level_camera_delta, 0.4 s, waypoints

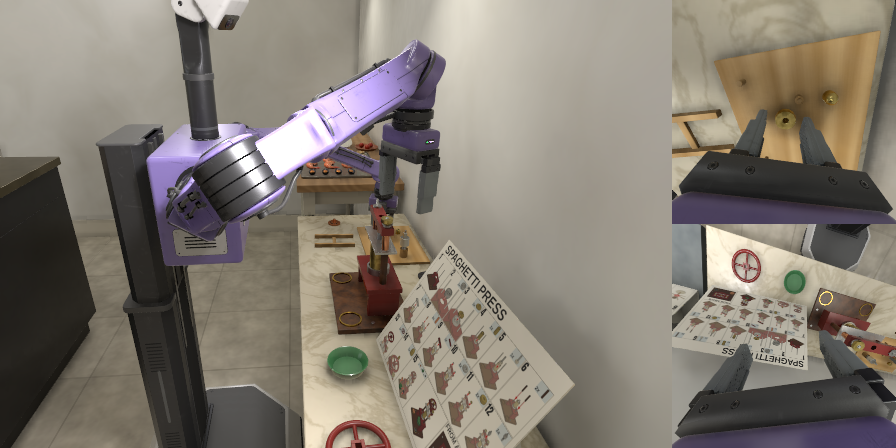R 126 261 700, 0 100 0, -51 0 86, 94. L 171 631 1357, 0 100 0, 97 0 -25, 47. Base. Camera 673, 1 41 91, 100 -1 0

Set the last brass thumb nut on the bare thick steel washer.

R500500500 L502515500500500500500 B500500500
